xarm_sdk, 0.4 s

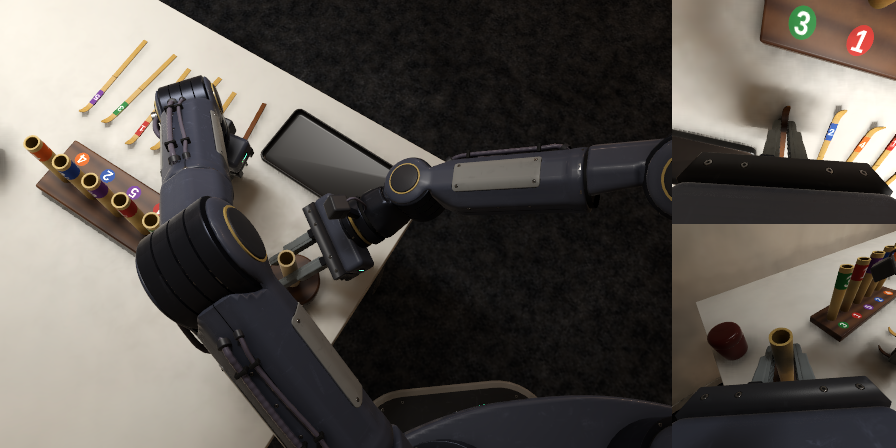R 388 325 88, -27 84 -47, 95 31 0, 24. L 589 415 13, 6 -3 -100, 49 87 0, 9. Camera 168 269 901, 33 -3 -94, -10 -100 0
right.set_servo_cartesian([388.2, 325.0, 88.3, -180.0, -61.9, 108.1])
right.set_gripper_position(187)
left.set_servo_cartesian([588.6, 414.7, 13.2, -180.0, 3.8, 150.5])
left.set_gripper_position(67)

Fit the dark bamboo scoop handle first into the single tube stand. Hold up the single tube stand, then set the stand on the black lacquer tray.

right.set_servo_cartesian([390.6, 321.9, 113.5, -179.9, -61.9, 108.0])
right.set_gripper_position(0)
left.set_servo_cartesian([584.3, 410.6, 46.8, -177.6, 3.6, 153.1])
left.set_gripper_position(47)
